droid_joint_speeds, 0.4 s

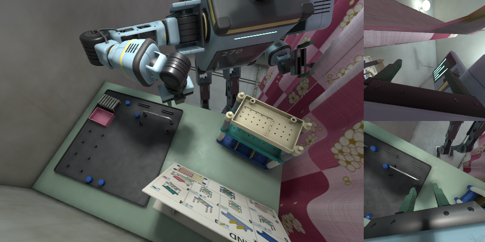R joints 148 78 -108 131 -67 104 47, 312 -348 189, -18 -2 -98, -14 99 1, 42. L joints -24 4 3 143 -12 51 105, 253 223 224, 55 -24 80, -81 9 58, 110. Torso joints 428. Base. Camera 682 -383 741, -45 6 -89, 20 98 -3

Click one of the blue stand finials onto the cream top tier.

[-0.14, 0.86, 0.03, 0.23, -0.49, 0.27, -0.88, 0.61, 0.00, 0.00, 0.00, 0.00, 0.00, 0.00, 0.00, 0.00, 0.000, 0.000, 0.000, 0.000]
